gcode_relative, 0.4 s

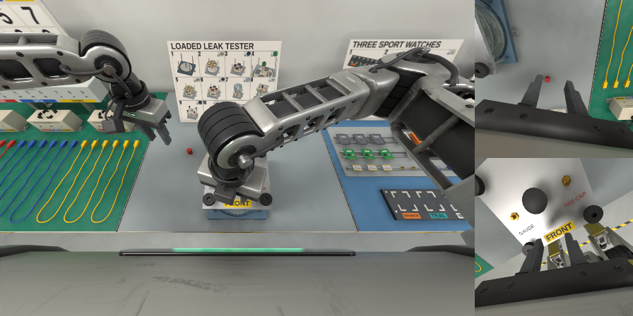R 231 9 175, 0 0 -100, -32 -95 0, 39. L 389 217 186, 0 0 -100, 28 96 0, 39. Base. Head 0 58. Camera 109 0 528, 53 0 -85, 0 -100 0

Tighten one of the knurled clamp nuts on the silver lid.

T1 G91 G1 X-1.4 Y-70.1 Z-9.8 A0.4 B0.3 C-22.9 S38.8
T2 G91 G1 X-9.5 Y-77.5 Z0.2 A-0.2 B0.0 C45.6 S39.4
